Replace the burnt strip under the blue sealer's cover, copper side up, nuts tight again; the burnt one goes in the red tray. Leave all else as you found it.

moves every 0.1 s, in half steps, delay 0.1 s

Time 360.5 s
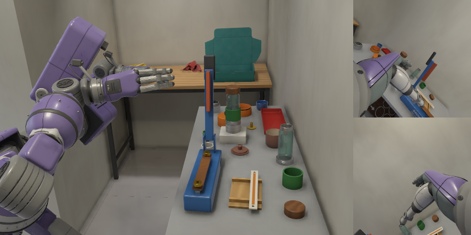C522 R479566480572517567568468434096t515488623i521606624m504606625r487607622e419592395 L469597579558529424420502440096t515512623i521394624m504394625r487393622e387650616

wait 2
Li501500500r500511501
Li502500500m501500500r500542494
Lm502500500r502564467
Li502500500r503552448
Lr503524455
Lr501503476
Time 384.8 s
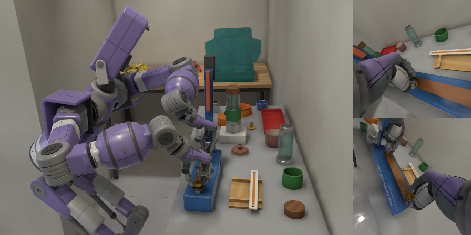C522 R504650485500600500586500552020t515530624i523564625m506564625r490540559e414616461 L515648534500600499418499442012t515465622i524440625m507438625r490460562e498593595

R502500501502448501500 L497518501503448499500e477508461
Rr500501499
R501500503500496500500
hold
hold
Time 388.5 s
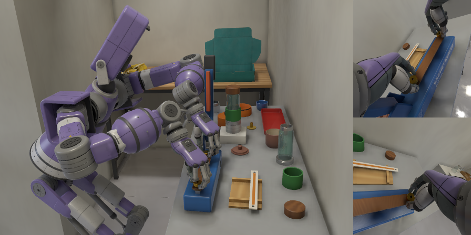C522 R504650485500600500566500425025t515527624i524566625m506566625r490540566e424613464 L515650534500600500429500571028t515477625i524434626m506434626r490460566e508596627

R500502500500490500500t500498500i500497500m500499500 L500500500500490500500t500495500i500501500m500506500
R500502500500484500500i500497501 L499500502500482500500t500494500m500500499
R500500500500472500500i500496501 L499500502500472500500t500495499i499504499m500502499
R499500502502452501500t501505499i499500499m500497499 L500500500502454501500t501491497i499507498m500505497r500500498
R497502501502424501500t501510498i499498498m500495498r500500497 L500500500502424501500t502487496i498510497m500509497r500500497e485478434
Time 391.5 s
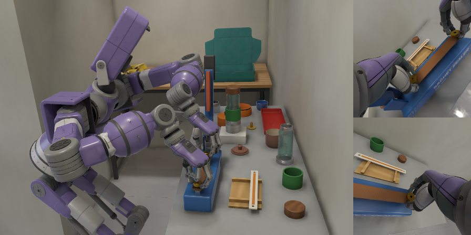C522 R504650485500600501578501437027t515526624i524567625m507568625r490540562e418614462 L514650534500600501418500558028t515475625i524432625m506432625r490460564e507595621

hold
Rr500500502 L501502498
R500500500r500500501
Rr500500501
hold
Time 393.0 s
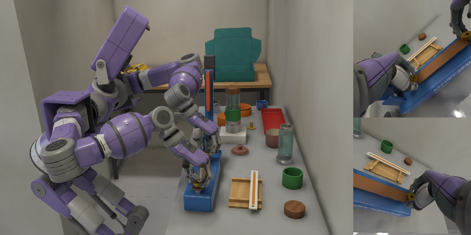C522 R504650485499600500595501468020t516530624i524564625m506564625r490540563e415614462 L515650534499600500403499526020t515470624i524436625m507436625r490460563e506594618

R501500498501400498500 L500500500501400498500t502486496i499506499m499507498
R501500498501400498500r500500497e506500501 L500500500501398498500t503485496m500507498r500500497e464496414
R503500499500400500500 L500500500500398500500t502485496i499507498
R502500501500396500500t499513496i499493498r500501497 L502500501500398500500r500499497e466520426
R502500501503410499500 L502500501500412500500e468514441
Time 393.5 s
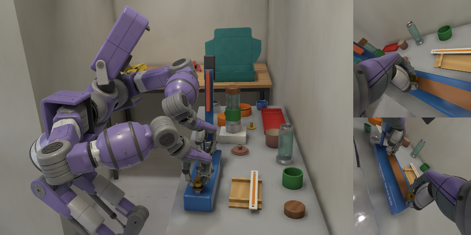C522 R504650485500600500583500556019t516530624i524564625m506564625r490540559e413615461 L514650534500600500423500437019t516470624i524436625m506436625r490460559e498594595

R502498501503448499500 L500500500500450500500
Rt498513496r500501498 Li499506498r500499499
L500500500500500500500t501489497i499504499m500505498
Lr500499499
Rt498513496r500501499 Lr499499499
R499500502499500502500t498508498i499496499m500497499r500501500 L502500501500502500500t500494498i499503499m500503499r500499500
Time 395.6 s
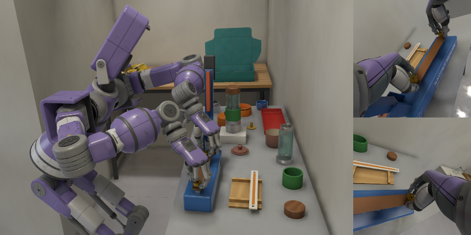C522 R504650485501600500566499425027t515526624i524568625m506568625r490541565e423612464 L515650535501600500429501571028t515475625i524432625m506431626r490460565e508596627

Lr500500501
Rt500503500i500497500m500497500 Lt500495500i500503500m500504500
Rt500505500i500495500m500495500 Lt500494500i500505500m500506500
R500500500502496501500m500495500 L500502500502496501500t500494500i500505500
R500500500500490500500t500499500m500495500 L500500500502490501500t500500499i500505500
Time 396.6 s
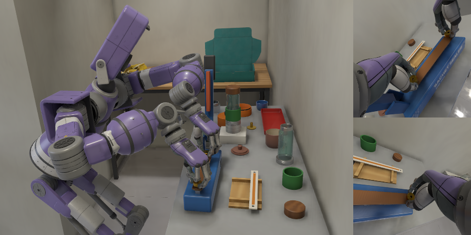C522 R504650485500600500579500439020t516529624i524564625m506563625r490540564e419613462 L515650534500600500417500555020t515471624i524436626m506435625r490460565e507595623

R501500498500398500500r500500497e450500492 L501500498501398498500m499508497r500500497
R501500498500398500500 L500500500501398498500
R500500500501398498500r500500497 L500500500502398501500t503485496r500500497e468502414
R500500500501398498500 L502500501502398501500
R500500500500398500500 L500500500501398498500r500499497e465518423
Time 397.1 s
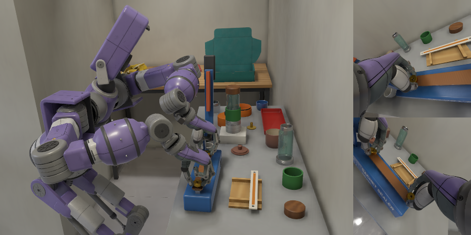C522 R504650485499600500597501525019t516530624i524564625m506563625r490540560e410614461 L515650534499600500405499468019t515470624i524437625m506436625r490460560e501593600

R500500500500400500500r500501498 L500500500501402498500e463516432
R499500502501432498500 L500500500500436500500
L500500500500476500500r500499498
Rr500501499
hold
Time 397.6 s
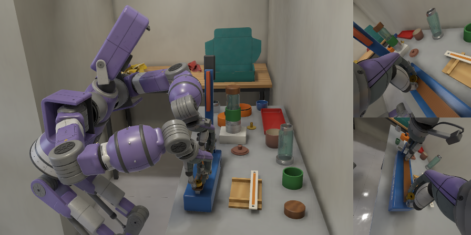C522 R504650485501600501560499580019t516530624i524564625m506563625r490541557e420616463 L515650534500600500446500416019t515470625i524436625m506436625r490459557e494596586

Rt500510497i499494499m500495498 Lt502488497i499506498m500505498r500499500
R500500500499502502500t500504499i500498499m500498499 L499500502500504500500t501495499i499502499m500502499
R500500500499508502500t500499500i500501500m500501500r500499501 L499500502500510500500t500501500i500499500m500499500r500500501e503492508
R500500500500524500500t500499500i500502500m500501500 L500500500500524500500t500501500i500499500m500499500e504484513
R500500500500540500500t500499500i500502500m500502500 L500500500500540500500t500502500i500498500m500498500r500501500
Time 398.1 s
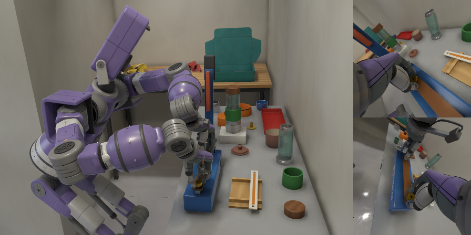C522 R504650485500600500564500577022t515528624i524565625m506564625r490542557e420616463 L515650534500600500442500419022t515472625i524435625m506435625r490458556e494596587

R498500499500566500500t500498500i500503500m500502500 L500500500500566500500t500502500i500498500m500498500e526494545
R500500500500588500500i500502500m500502500 L502500501500588500500t499503500i500497500m500497500
R499498502500596500500 L502500501500596500500r500500501e531482575
R499498502500602500500m500501500r500500502 L500498500499600502500t500501500r500501505
R500500500500604500500m500501500r500499505 L500500500499602502500
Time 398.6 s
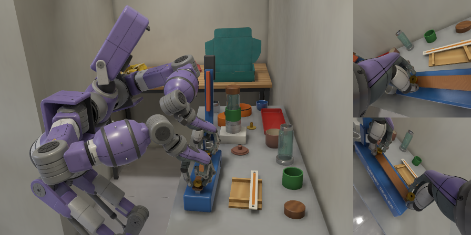C522 R504650485499600500599501516027t515526624i524568625m506567625r490541558e410614461 L515650534500600501403500478029t515475625i524431625m506432625r490458557e501592600

R503500499500606500500r500499505e536488505 L500500500499604502500i499500500r500501506
R504500500500606500500i499500500r500499504 L500500500499604502500r500501505
R503498499498606499500r500500503 L502500501499604502500
R500498500498574499500t500499500r500500503 L502500501498572499500r500500502
R500500500498532499500 L502500501498530499500
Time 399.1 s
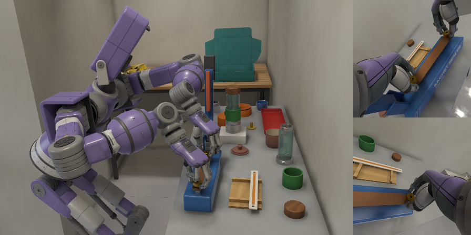C522 R504650485500600500571500429027t515526624i524568625m506568625r490540564e420612463 L515650534500600501425500566029t515475625i524431625m506432625r490460565e508596624

R499502497499508502500 Lr500500501
hold
R500500500 L502502501
hold
hold
L500502500
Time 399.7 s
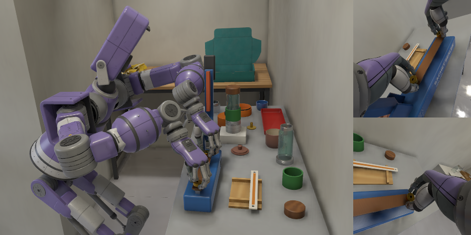C522 R504650485500600500565500424028t515525624i523568625m506568625r490540566e424612464 L515650534501600500430500571029t515475625i524431625m506432625r490460566e508597627

hold
hold
R500500500500498500500t500501500m500499500 L500500500499498502500t500497500i500501500m501501500
R500500500500496500500t500505500i500496500m500495500 L500500500499496502500t500494500i500505500m501505500e498492499
R500500500500492500500 L500500500500492500500t500494500i500505500
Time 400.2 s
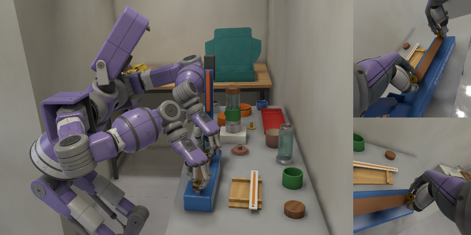C522 R504650485500600500566500425027t515526624i523568625m506568625r490540566e424612464 L515650534500600500429500570027t515474625i523432625m506432625r490460566e508597627

R500500500500486500500t500499500i500496500m500495500 L500500500501486498500t500499500i500505500m500505500
R500500500500476500500m500495500 L500500500500476500500t500497499i500501500m500501500
R500500500500464500500t500504499i500499500m500499499 L500500500500464500500t501491497i500503499m499504498r500500499
R499502502502436501500t501511498i500497499m500497498r500500498e447498489 L500500500500436500500t501485496i499505498m499506497r500500497
R499502502502410501500t501516496i499494498m500495497r500500497 L500500500500410500500t502483495i499507498m499507497
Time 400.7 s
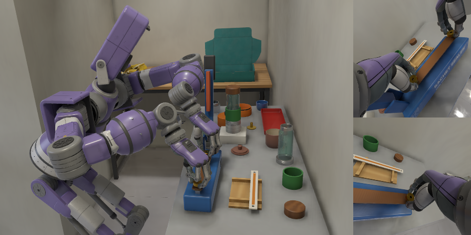C522 R504650485499600500583500444022t515527624i524565625m506563625r490540566e419612463 L515650535500600500414500550021t514471624i524436626m506436625r490460566e508595623

R498500499501400498500i499493498m500493497 L501500498501400498500r500500497e474486406
R501500498501396498500m500492497r500500497 L501500498503396499500t503485496r500500497
R501500498500398500500t500512497r500500497 L500498500502398501500e467500411
R500500500500400500500i499492498 L502500501500398500500t504485496r500500497e464502416
R500500500500398500500r500500497 L502500501501398498500
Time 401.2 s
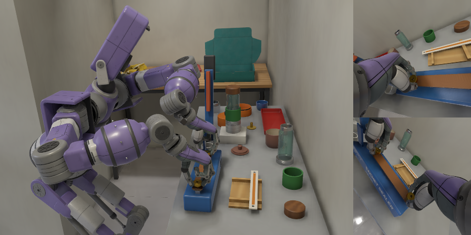C522 R504650485499600500595501532019t516530624i524564625m506563625r490540561e410614461 L515650534499600500408499461019t514470624i524436625m506437625r490460561e501593601

R500500500500398500500 L502498501501400498500r500499497e463516427
R499500502503428499500r500501497 L502498501500430500500
R499500502501470498500 L502498501500470500500
Lr500499498
R499500502499498502500r500501499
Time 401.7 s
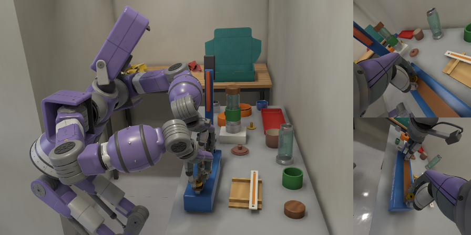C522 R504650485501600500560499580019t516530624i524564625m506563625r490541557e420616463 L515650534500600500447500415019t514471624i524436625m506437625r490459558e494596587

hold
R498500499500500500500 Lr500498499
Rr499501499
Rt500511497i499494498m500494498 Lt503487496m500504498r500499500
R499500502500504500500t500504499i499498499m500497499r500501500 L502500501500504500500t501494499i499502499m500502499r500501500
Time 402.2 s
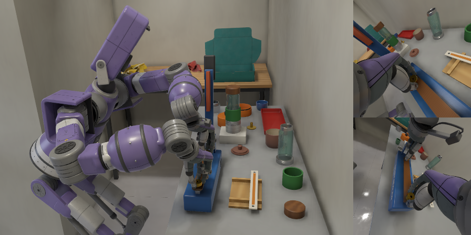C522 R504650485500600500560499580019t515529624i524564625m506563625r490542556e421616463 L515650534500600500446500416019t514471624i524436625m506437625r490457555e494596586

R499500502500508500500t500499500i500501500m500501500r501499501 L500500500500510500500t500501500i500499500m500499500
R500500500500522500500t500499500i500501500 L500500500500524500500t500501500r500501500
R500500500499538502500t500498500i500502500m500502500e471490494 L500500500500538500500t500501500i500498500m500498500
R498500499499562502500t501498500i500502500m500502500 L500500500500562500500t500502500i500498500m500498500
R500500500500586500500t501498500i500503500m500502500 L500500500500586500500t500503500i500497500m500497500
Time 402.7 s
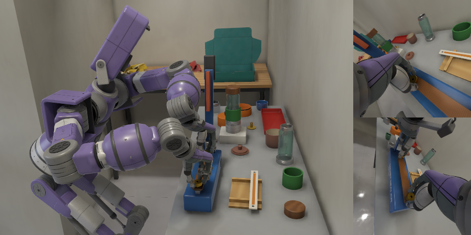C522 R504650485499600500576501565024t515527624i524566625m506565625r490542557e417615462 L515650534500600500429500430024t515473625i524434625m506435625r490458556e496595589

R500500500501596498500 L500500500500596500500
R499498502501598498500i500501500m500502500r500500501 L500500500499600502500t500501500r500501504
R502498501500604500500r500499505 L500500500499602502500r500502506
R502500501500604500500t499500500r500499505e529486504 L502500501499602502500r500502506
R502500501500606500500r500499506 L502500501500604500500m501499500r500501506
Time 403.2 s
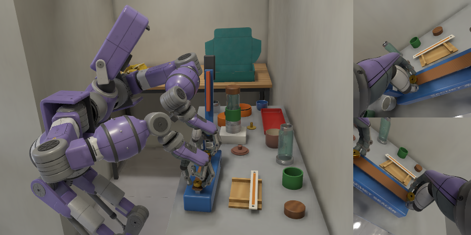C522 R504650485499600500598501480028t516526624i524568625m506568625r490541560e410613461 L515650534500600500401500514029t514475625i524432625m506432625r490460560e504592609

R503498499500608500500r500500505 L500500500500606500500
R503500499498580499500 L500502500499578502500r500500503
R501500498497536501500 L502500501497534501500
R498500499499508502500
R498500499 L500500500499500502500
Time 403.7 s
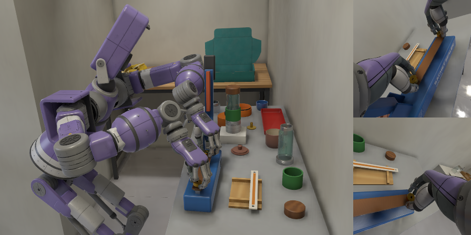C522 R504650485500600500566500424028t515525624i524568625m506568625r490541565e424611464 L515650534501600500430500571029t514475625i524432625m507431625r490460565e508596627

Lr500500501
hold
hold
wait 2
L499498497
hold
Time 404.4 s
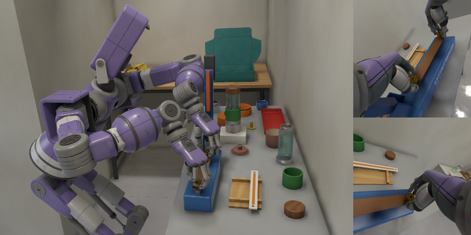C522 R504650485500600500566500424028t515525624i524568625m506568625r490541565e424611464 L515650534500600500429500571029t514475625i524432625m507431625r490460566e508597627

hold
hold
Rt500503500i500497500m500496500 L500500500500498500500t501495500i500504500m500503500
R500500500500496500500t500505500i500495500m500495500 L500500500500496500500t501494500i500505500m500505500
R500500500500492500500m500495500 L500500500500492500500t500494500i500506500
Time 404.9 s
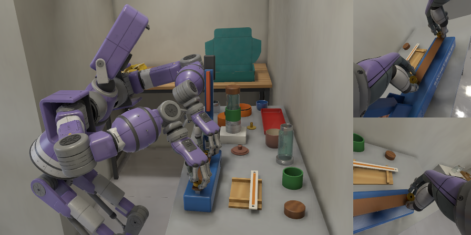C522 R504650485500600500566500425026t515526624i524567625m506566626r490541565e424611464 L515650534500600500429500570026t515473625i524433626m507433625r490460566e508597627

R500500500500486500500t500499500i500495500m500494500 L500500500501486498500t500499499i500506500m500505500
R500500500500476500500t500501500i499499500m500499500 L500500500501476498500t500496499i499502500m500501500
R500500500500462500500t501507498i499497499m500497498e466494491 L500500500500462500500t501490497i499503498m499504498r500499498
R500500500502436501500t501514496i499496498m500496497r500500497 L499502502502436501500t502484496i499505498m499506497r500500497e487480446
R500500500502410501500t501516495i499494498m500494497 L500500500502410501500t503483496i499506498m499507497r500500497
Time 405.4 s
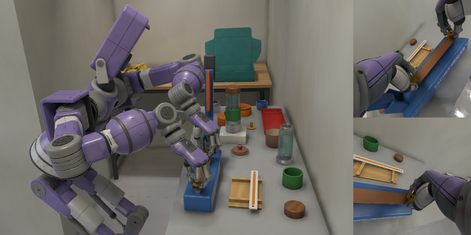C522 R504650485499600500582500443021t515528624i524564625m506563625r490541565e419611463 L515650534500600500414500551021t514471624i524437625m506436625r490460565e508595623

R498500499501398498500i499493498 L501500498500398500500i499507498r500500497
R500500500501398498500t500513497r500500497 L501500498501398498500r500500497e472494411
R500500500500400500500 L500500500501400498500r500500497e466496413
R500498500500398500500r499500497e519502503 L500500500501398498500r500500497e463502415
R500500500500398500500 L500500500500400500500
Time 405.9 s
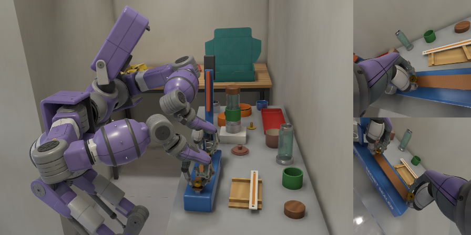C522 R504650485499600500595501532019t516530624i524564625m506563625r490541561e410614461 L515650534500600500408500461019t514470625i524437625m506436625r490460560e501593601

R500500500501398498500r500501497 L500500500500398500500r500499497e463516429
R499500502501428498500 L500500500500430500500
R499498502501470498500 L500498500501472498500
R499498502500494500500t499513496r500501498 Lt502486496i498508498r500499499
hold
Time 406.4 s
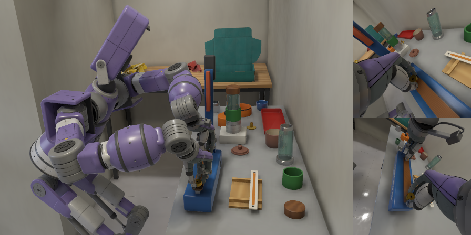C522 R504650485500600501560499580019t516530624i524564625m506563625r490542557e420615463 L515650534500600500446500416019t515470625i525436625m506436625r490459557e494596586

Rt499511497i499494498m500494498 Lt502488497i498507498m500506498
R500500500500504500500t500505499i500498499m500498499r500500501 L499500502500504500500t501495499i499503499m500502499
R500500500500508500500t501500500i500501500m500501500r500499501 L500500500500508500500t500501500i501500500m500499500r500501500
R500500500500520500500t501499500i500501500 L500500500500522500500t500501500i501499500
R500500500499538502500t501498500i500502500m500502500 L500500500500538500500t500501500i500498500m500498500
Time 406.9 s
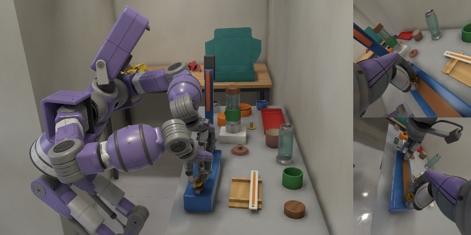C522 R504650485500600501564499577022t515528624i524565625m506565625r490542557e420615463 L515650534500600500442500418021t515471625i525435626m506435625r490459557e494595587

R498500499497564501500t501498500i500503500m500502500 L500500500499564502500t500502500i500498500m500498500
R498500499498586499500t500498500m500502500 L500500500499586502500t500503500i500497500m500496500
R499500502500598500500e458486494 L499498502500598500500
R501498503503598499500m500501500r500500501 L500500500500598500500i499499500m500499500r500500504
R502498501501602498500m500501500r500499504 L502500501500600500500r500501506
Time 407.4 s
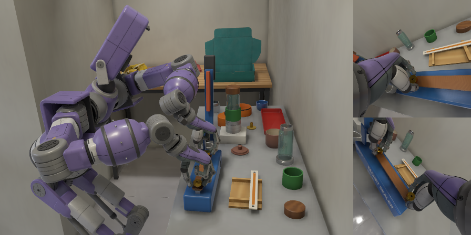C522 R504650485499600500598501518027t515526624i524568625m506567625r490542557e410613461 L514650534500600500403500476029t515475625i525432626m506431625r490459557e500592600

R501500498500606500500r500499505 L500500500499604502500
R502500501500608500500r500499506 L499500502499606502500m501501500r500500505
R502500501500608500500r500500505e575484516 L502502501499606502500r500500504
R501500498498580499500 L502500501497576501500
R501500498497536501500r500500502 L502500501497534501500
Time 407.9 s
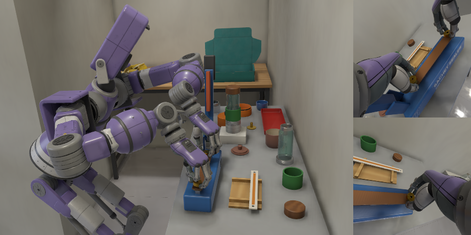C522 R504649485501600501572500430028t515525624i524568625m506568625r490540564e420611463 L515649534500600501424500565028t515475625i524432626m506432625r490460565e507595623

hold
hold
Rt500501500m500499500 L501500498500498500500t500498500i500502500
R500500500500498500500t500505500i500495500m500495500 L500500500500496500500t500493500i500506500m500505500
R500500500502496501500 L500500500500494500500i500506500
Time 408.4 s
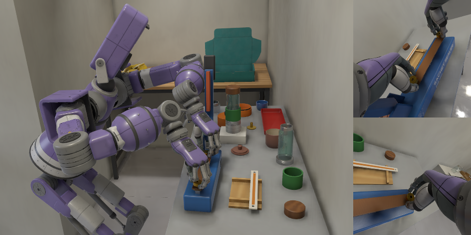C522 R504650485500600500565500424027t515526624i524568625m506567625r490540566e424610464 L515650534500600500429500571027t515474625i524433626m507432625r490460566e508596627

R500500500502492501500t500501500i500495500m500495500 L500500500500492500500t500499499i500506499m500505500
R500500500500486500500t500501500i499499500m500499500 L502500501500486500500t500495498i499503499m500501499
R500500500500476500500t500507498i499498499m500497498 L500500500500476500500t501489497i499504498m499504498r500500499
R500500500500462500500t501514497i499495499m500496498r500500497 L500500500500464500500t501483496i499506498m499506497r500500497
R500500500500436500500t501517495i499493498m500494497 L500500500502436501500t502483496i499507498e489482447
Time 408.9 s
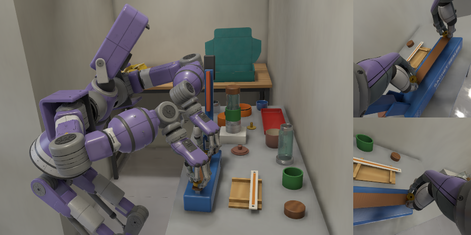C522 R504650485500600500576501435021t516528625i524564625m506563625r490540566e421610463 L514650534500600500420500559021t514471624i524437625m506435625r490460565e508596625

R500500500500410500500t500515496r500500497 L500500500502408501500m500507497r500500497
R498500499501398498500t500515496i499493498m500493498r500500497 L501500498501398498500t502487496m500506498r500500497
R500500500501396498500i499492498 L501500498501398498500t502488497m500505498e472498407
R500500500500400500500r500500497 L500500500500400500500t503486496m500506498r500500497e466494413
R500500500502400501500r500501497 L500500500500398500500t503485496i498508498m500507498r500499497
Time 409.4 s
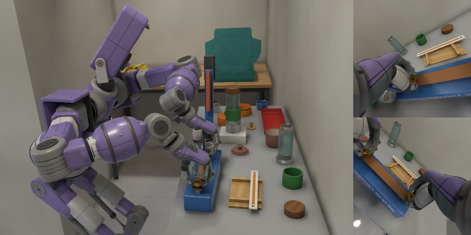C522 R504650485500600500599500513019t516530624i524564626m506563625r490540561e410612461 L515650534500600500402500480019t514470624i524437625m506435625r490460561e503593605

R500500500500396500500 L500500500500396500500e464516421
R500500500501398498500 L500500500503400499500r500499498e460512430
R500500500501430498500t499514496r500501498 L499500502501434498500r500499498
R499500502500470500500 L500500500500472500500
Lt502487496i498508497m500506497r500499499
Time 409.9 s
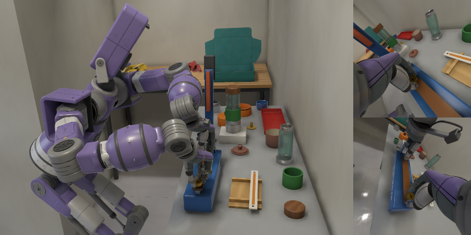C522 R504650485500600501561499579019t516530624i524564626m507563626r490542557e420614463 L515650534500600500446500416019t515470625i524437626m506435625r490458557e494595587

Rr500501499 Lt502486496r500499499
R500500500500500500500t500512496i499494498m499494497 Lt502487497i499507498m500506498
R498500499500502500500t500505499i499497499m500497499 L499500502500506500500t501495499i500503500m500502500
R498500499500508500500t500499500i500501500m500501500r500499501 L499500502500510500500t500501500i500500501m500500501r500501501
R500500500500522500500t500499500i500501500 L500500500500522500500i500499500m500499500
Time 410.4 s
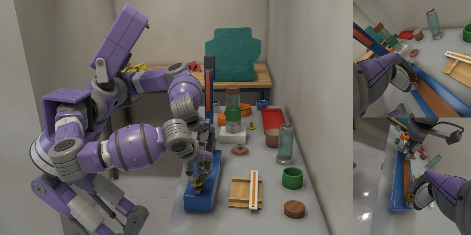C522 R504650485500600500561500579020t515529624i524564626m506564626r490543556e420614463 L515650534500600500445500417020t515471625i525436626m506435625r490457556e494596586

R500500500500538500500t500498500i500502500m500502500 L500500500500538500500t499501500i499498500m500498500e510482523
R498500499500562500500t500498500i500502500m500502500 L500500500500564500500t499502500i500498500m500497500e524490541
R498500499499586502500t501497500i500504500m500504500e454486492 L500500500500586500500t499503500i500497500m500496500
R500498500500596500500 L500500500497596501500m500498500e531478575
R501498503501600498500 L502498501497600501500i500498499r500501504
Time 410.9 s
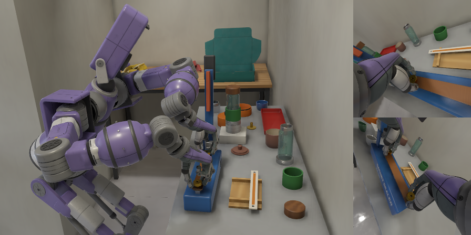C522 R504650485499600500594501535028t515525625i524568626m506568626r490542557e412613461 L515650534500600501409500458028t515474625i524432626m506431626r490458557e499593595

R501500503500602500500r500499504 L500498500500600500500r500501505
R500502500500606500500t500501500i500499500r500499505 L500500500500604500500m500501500r500502506
R503500499500606500500m500499500r500498506 L502502501499604502500t501500500r500501505
R503498499500606500500i499499500r500499505e571484514 L502502501499604502500i499500500r500500504
R503498499498578499500r500500504 L502500501500576500500
